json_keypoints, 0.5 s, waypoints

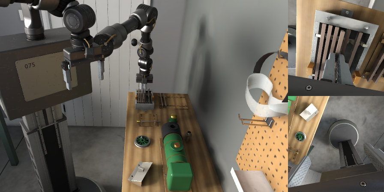R 311 58 494, 0 0 -100, 0 -100 0, 110. L -37 652 73, 4 -2 -100, 63 77 1, 6. Base. Camera 944 -251 875, -62 57 -53, 65 76 6
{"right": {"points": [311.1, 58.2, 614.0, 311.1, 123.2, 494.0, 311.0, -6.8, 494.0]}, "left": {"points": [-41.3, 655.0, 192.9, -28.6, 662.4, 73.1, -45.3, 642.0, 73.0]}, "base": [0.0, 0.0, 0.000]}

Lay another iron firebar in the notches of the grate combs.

{"right": {"points": [311.4, 58.9, 613.8, 311.4, 123.9, 493.8, 311.2, -6.1, 493.9]}, "left": {"points": [-44.0, 658.3, 185.2, -33.0, 663.2, 65.4, -46.0, 647.4, 65.3]}, "base": [0.1, 0.0, 0.000]}
